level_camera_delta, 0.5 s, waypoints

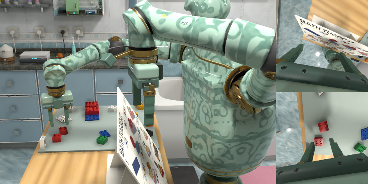R -304 542 1107, 1 100 1, 94 -1 33, 46. L 12 305 694, 1 100 0, -22 1 97, 110. Base. Camera 619, 0 35 94, 100 0 0

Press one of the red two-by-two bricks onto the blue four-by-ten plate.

R489525482500523501500 L500500500500500500500 B500500500
